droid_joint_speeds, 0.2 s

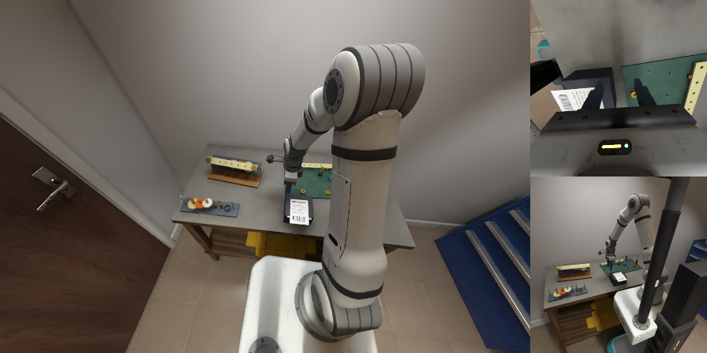R joints -16 26 123 1 32 -76, 475 120 115, 0 1 -100, 100 1 0, 55. Torso joints 520. Base. Head 8 51. Camera 0 160 746, 63 8 -77, 13 -99 0

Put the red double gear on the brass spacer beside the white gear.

[0.56, 0.05, -0.06, 0.00, 0.01, -0.56, 0.50, 0.000, 0.000, 0.000, 0.00, 0.00, 0.00]
